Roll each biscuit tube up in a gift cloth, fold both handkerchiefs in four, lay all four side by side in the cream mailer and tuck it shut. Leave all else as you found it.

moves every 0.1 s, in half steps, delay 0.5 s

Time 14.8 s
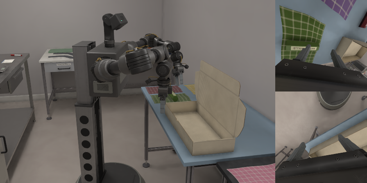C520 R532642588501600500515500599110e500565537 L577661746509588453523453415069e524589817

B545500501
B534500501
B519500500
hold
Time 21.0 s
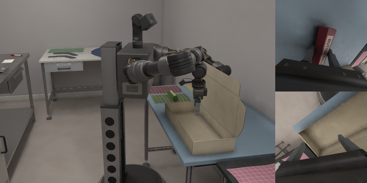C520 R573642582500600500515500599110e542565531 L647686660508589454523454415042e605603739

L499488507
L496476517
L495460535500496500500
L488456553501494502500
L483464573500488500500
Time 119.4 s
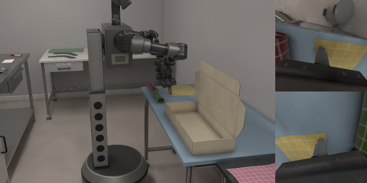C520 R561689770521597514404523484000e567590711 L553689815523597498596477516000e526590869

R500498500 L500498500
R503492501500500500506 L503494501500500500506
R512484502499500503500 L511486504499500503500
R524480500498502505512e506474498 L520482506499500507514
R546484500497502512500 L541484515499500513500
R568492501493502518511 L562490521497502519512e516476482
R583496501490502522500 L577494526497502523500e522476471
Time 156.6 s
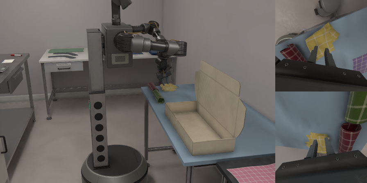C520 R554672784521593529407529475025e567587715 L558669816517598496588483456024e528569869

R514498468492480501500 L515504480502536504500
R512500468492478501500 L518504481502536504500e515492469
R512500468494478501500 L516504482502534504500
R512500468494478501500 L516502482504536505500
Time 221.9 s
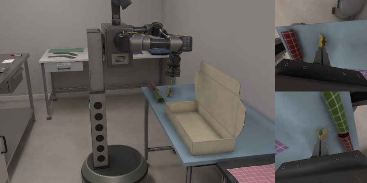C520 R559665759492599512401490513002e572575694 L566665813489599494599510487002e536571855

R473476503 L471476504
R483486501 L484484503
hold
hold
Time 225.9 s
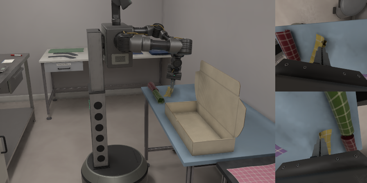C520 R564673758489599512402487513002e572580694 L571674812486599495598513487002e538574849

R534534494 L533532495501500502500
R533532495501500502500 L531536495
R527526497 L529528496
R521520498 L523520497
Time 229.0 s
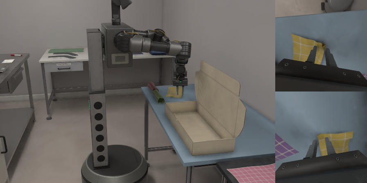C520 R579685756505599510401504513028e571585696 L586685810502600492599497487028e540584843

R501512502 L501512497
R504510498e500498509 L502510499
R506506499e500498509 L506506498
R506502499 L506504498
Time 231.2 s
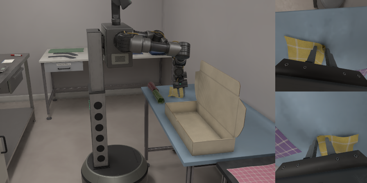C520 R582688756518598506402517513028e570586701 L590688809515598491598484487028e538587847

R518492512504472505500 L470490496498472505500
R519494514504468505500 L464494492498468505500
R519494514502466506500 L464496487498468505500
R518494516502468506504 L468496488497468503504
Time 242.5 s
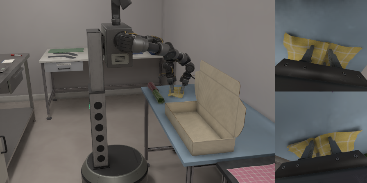C520 R585689783475597505481500402048e551596744 L568689786520598496519500598045e536599842

hold
R500502500500500500496 L500504500500500500503
Re504494494
R498502501
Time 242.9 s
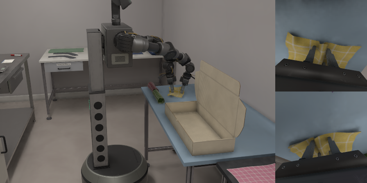C520 R585689783475597505482500402044e551595743 L568689786520598496519500598035e536599843

hold
hold
hold
hold
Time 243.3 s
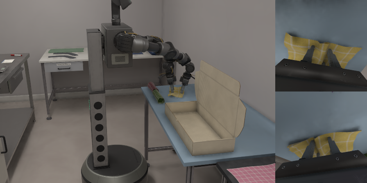C520 R585689783475597505482500402044e552595743 L568689786520598496518500598044e536599843

hold
R500502500500500500495 L500504500500500500495
hold
R501502502e494508507
Re491512504
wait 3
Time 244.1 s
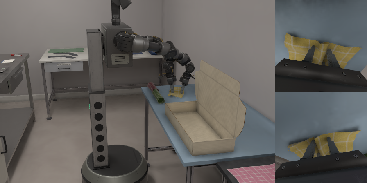C520 R585689783475597505481500402035e552594743 L568689786520598496519500598036e536599843

R502502499500500500495 L498504501500500500495
L500504500
hold
hold
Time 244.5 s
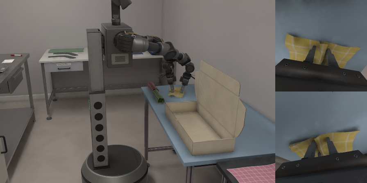C520 R585689783475597505481500402035e551595744 L568689786520598496519500598035e536599843

R500502500500500500495 L500504500501500502495
hold
hold
hold
R500502500500500500495 L498504501500500500495
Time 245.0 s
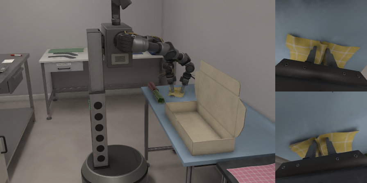C520 R585689783475597505481500402030e551595744 L568689786521598496519500598030e536599843

L500504500
Re508490492
hold
hold
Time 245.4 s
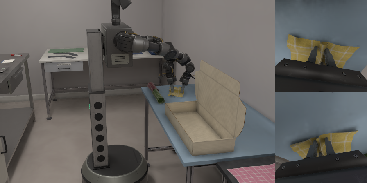C520 R585689783475597505481500402025e551595744 L568689786520598496519500598025e536599842

hold
hold
hold
hold
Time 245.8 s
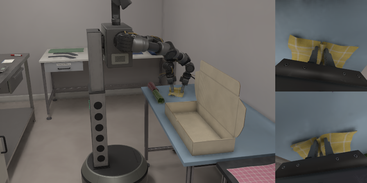C520 R585689783475597505481500402020e552594743 L568689786520598496519500598020e536599842

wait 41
R500502500500500500495e493510505 L500504500500500500495
R502502499e483524512
Re481526512 Le502496499
R502502499 L499504503500500500497
hold
hold
hold
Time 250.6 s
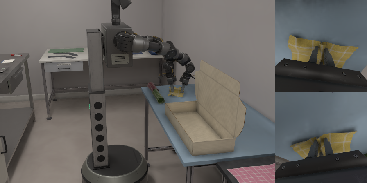C520 R585689783475597505481500402016e551596744 L568689786520598496519500598016e536599842

hold
hold
L498504501500500500503
hold
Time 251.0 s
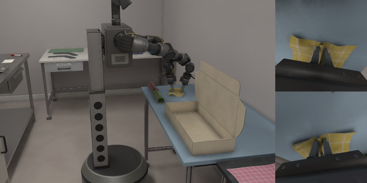C520 R585689783475597505481500402016e550597745 L568689786520598496519500598013e537599842

hold
hold
L501504502501500502497
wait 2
L498504501502500499509
hold
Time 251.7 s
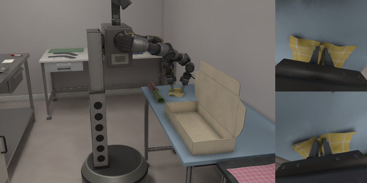C520 R585689783475597505481500402016e550597745 L568689786521598495519501598016e536599843

L498504501500500500500
hold
hold
hold
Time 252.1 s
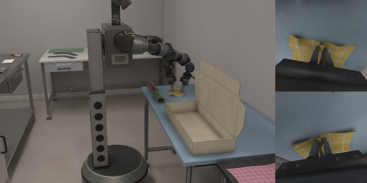C520 R585689783475597505481500402016e550597745 L568689786520598496519500598016e537599842

hold
hold
hold
hold
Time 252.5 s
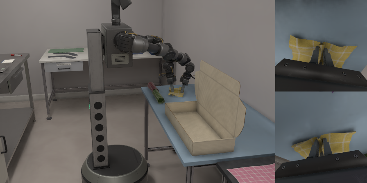C520 R585689783475597505481500402016e550597745 L568689786520598496519500598015e537599842

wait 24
R500502500500500500495 L501504502501500502495
Re511486491
Re516480487 L500504500500500500497
R499502498500500500497 L500504500
L500504500500500500504
R500502500500500500504
hold
hold
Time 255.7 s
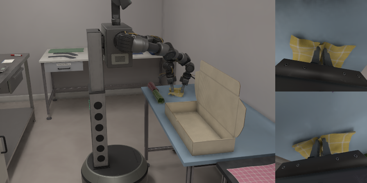C520 R585689783475597505482500402011e551595744 L568689786520598496519500598006e537599842

hold
R500502500500500500497e493510503 L498504501500500500497
Re483522512 Le503492497
R500502500501502502500
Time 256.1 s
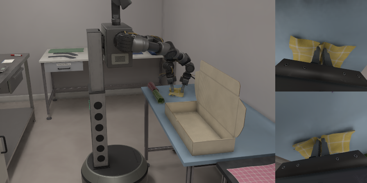C520 R585689783475597505482500402011e552594743 L568689786520598496518500598010e537599842

Re488516507
R500502500500500500500
hold
hold
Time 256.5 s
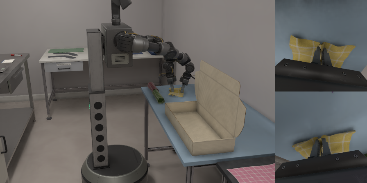C520 R585689783475597505482500402010e551596744 L568689786520598496518500598005e537598842

hold
R500502500500500500497 L498504501501500502497
Le505490496
R502502499 L500504500
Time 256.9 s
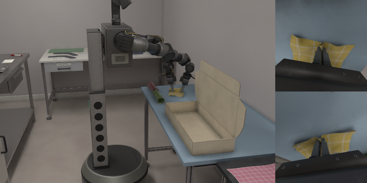C520 R585689783475597505481500402006e549598745 L568689786520598496518500598005e537597842

L500504500500500500500
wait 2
R502496499500500500505 L500498500500500500505
R503490501 L500490500
R504476500e518468492 L501478502
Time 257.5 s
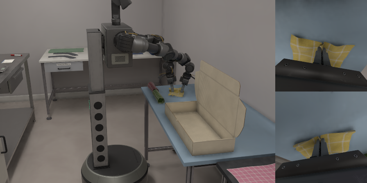C520 R585689783475597505481500402003e549598745 L568689786520598496518500598003e538596841

R502466499e523458488 L499468503
R500458500499502498500e522456486 L497460503500504500500
R498454501500506500500e523456483 L496454506500506500500
R497446503500510500500 L498448510501510502500
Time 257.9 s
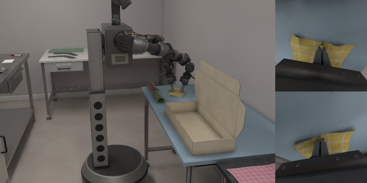C520 R585689783475597505481500402003e549598745 L568689786520598496518500598003e538596841

R497442503500512500500 L497444512501512502500
R496440506500514500500 L497444514501516502500
R496444506498516501500 L498446516500516500500
R500452509498522501500 L501454523500520500500
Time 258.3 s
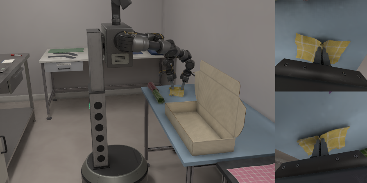C520 R585682783475597505480500402003e553591743 L568682786521598495520500598003e538592843

R501462513501526502500 L506462530501526502500
R505472515501530502500 L510472533501530502500e488470533
R507476517501534502500 L515478535501532502500e488472532
R505478517501534502500 L516480537501534502500e489474529
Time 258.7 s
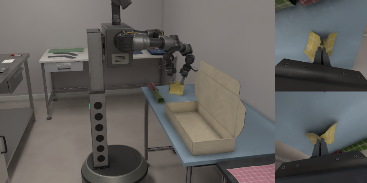C520 R585670784476597508470500405003e559579737 L568670789520598494530500595003e538582848

R505480517502534499500 L516480537501534502500
R506484519502534499500 L516484537503534501500
R506486519504534498500 L520488535504534498500
R506496519504534498500 L520496535504534498500
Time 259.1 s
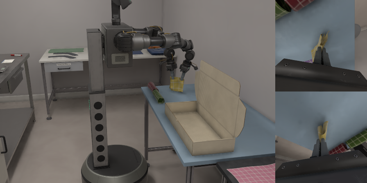C520 R585663787477596513452500413003e560576735 L570664796517598490548500588003e536576855

R508498518506532498500 L521498534505532496500
R509500520505532496500 L523500534505532496500
R509500520507534495500 L526500535505532496500
R508500523506534493500 L526502535504534494500
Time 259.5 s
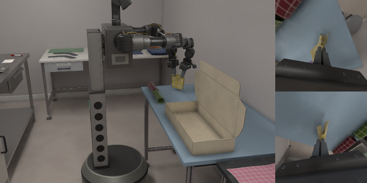C520 R586660791481596519432501427003e562576731 L574660803514598488568499573003e534572860

R507502521504534494500 L525500533504534494500
R505502522504532494500 L524500531504532494500
R508500523504532494500 L525500533504532494500
R508500523504532494500 L524500531504532494500e498486505
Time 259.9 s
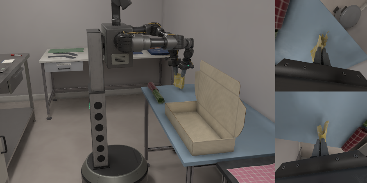C520 R588660795487596525419505442003e564578728 L578660809514598487581496558003e532571862

R505500522502532495500 L523500529504532494500
R503500518502526495500 L520500522502524495500
R501500513501518497500 L513502516502516495500
R501500506 L507500510501510497500
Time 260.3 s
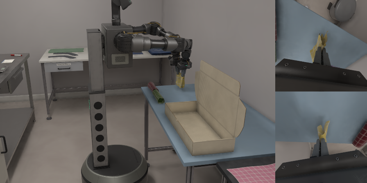C520 R589660799498595530408510462003e565581725 L583660815515598486592491538003e532570864

R501500502
hold
hold
hold
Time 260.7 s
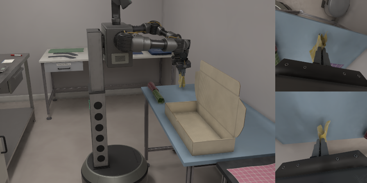C520 R590660803507595531403514482003e564582726 L587661820516598485597487519003e531568864

hold
L500500500
hold
R501500497499500498500
R502502499501500493500 L503502501502500495500
R504506500502500488500 L505506502502500488500
R510512502503500481500 L508512503504500479500
R512516503503500472500 L511516504505500472500
R511518504506502469500 L511518504506500469500
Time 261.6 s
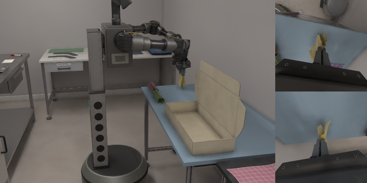C520 R591660804508595531402514484003e564583727 L588661821516598485598487516003e531568865

R508518503507502471500 L508518503505500472500
R498518501505500476500 L498518501505500476500
R487518499503500481500 L487518501503500481500
R479516496502500488500 L478516499502500488500
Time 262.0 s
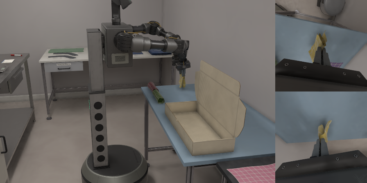C520 R592661804515594532404521484003e564584725 L589662821523596486597479516003e530570867

R472514497501500493500 L473512499501500493500
R470510496 L470510496500500496500e490504513
R467508495 L467510495
R466506493 L465506495
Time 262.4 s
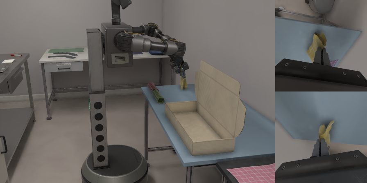C520 R593666805534587535410541485003e565589721 L590666822542590490590459514003e526575873

R465506495 L465506495
R465508495 L465506495
R465508495 L466508497
R463510494 L463510496
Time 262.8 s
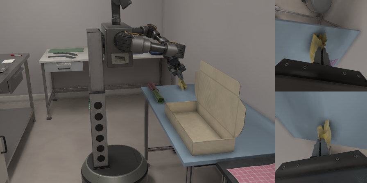C520 R588668805538585536412546486003e565591720 L585669822546588490588455514003e524577875

R461514495 L461514495501500502500
R460516493499500503500 L459516496
R458518494 L461518495499500503500e495506504
R460520493 L460520493499500503500
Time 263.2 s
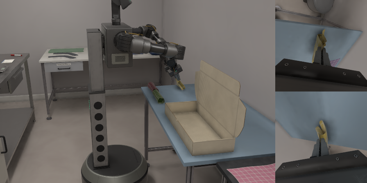C520 R581669804538585536412546486003e564593719 L579670821547588490588455514003e522578877

R458522494499500503500 L459522496
R461524495 L459524496501500502500
R461528495499500503500 L461528495499500503500
R462530493 L461532495500500504500
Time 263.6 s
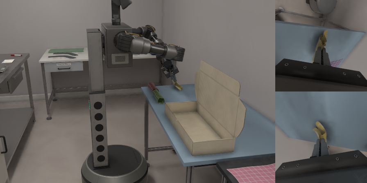C520 R572672803537586536412545485003e563597720 L570673820546588490588456514003e520580879

R462532493499500503500 L460532493
R462532493e490520507 L460530493
R463530494499500503500 L463530494501500502500
R468524496 L470524496499500503500
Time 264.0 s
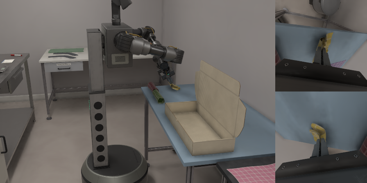C520 R565676802536586536411543485003e562601720 L563677819545589490589457514003e519583880

R479518496501500502500 L480516498
R488510497501500502500 L488510498
hold
hold
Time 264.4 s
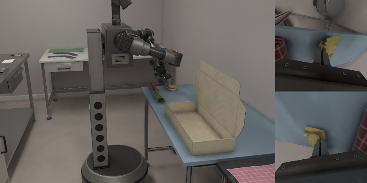C520 R557684800535587535411542485003e559606722 L554684818543590489590459515003e517590881

hold
R497498499499500503510 L496498502500500504510
R493498499499500507513 L491496500500500509513
R490496498497500512500 L488494498498500512500
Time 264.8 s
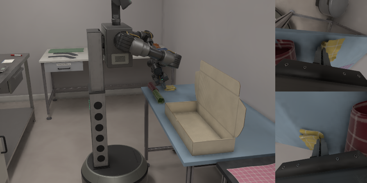C520 R553687800534587535410541485003e558609722 L550687817542590489590460515003e516592881

R487494495496502515515 L488492497497500514505
R483490496494502516500 L485492496498500516500
R483490496494502516505 L481492497501498517504
R483488496494500516500 L482488499501498517500e519474488
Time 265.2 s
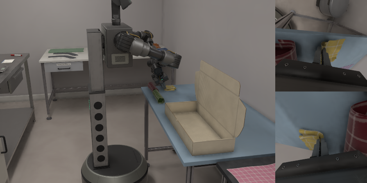C520 R552687800532588535409539485006e558608722 L549687817540591489591462515016e516591881

R485486491494500516500 L483484501500500515500e514470492
R487474486493500514500 L486474504500500515500
R492464482492502512500e514458503 L487464506502500514500
R497454477491502510500e519440505 L491456508504498514500
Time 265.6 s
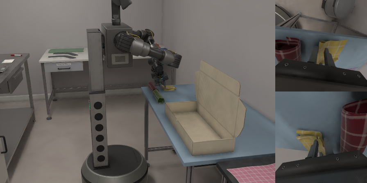C520 R549685799523592532405529485025e559607722 L546685817530595488595472516025e518588879

R498452475491500510500e521428504 L492454508504498514500
R499460477493500509500e517442499 L494460507503500512500
R500470485495500509500e512458497 L495468504504500509500
R499484492e504478500 L496484502
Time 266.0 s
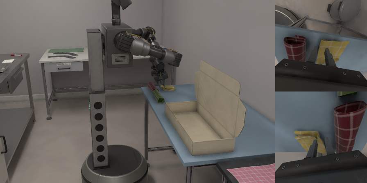C520 R547681797514595528403519484026e559605723 L544682817521597488597481516025e520583878

hold
hold
L500500500
hold
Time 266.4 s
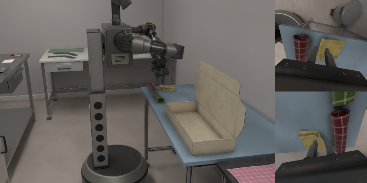C520 R546672792508597523402512484026e564591723 L542673819513599491598489516025e522573877

R507500495e502492499
R521500489497502499500e507478495
R545500478497502497496e511468486
R568500471495500493500
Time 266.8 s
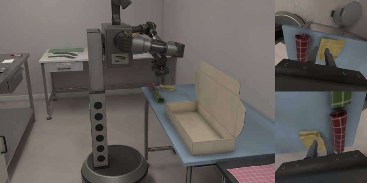C520 R546671792507597522402511484026e564590723 L542672819512599492598490516025e523572877

R580500463495500493495
R585498461493502494496
R586498458493502494500
R587500460493500494496
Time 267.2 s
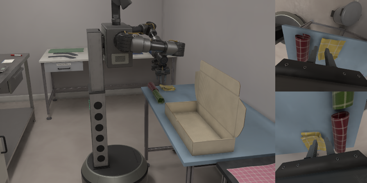C520 R550671790508597521402511484026e565587721 L542672819512599492598490516025e523572877

R587502460493500494500 L498500501
R584506462493502494497
R580512463495502493496e504492485
R576516469495502493500
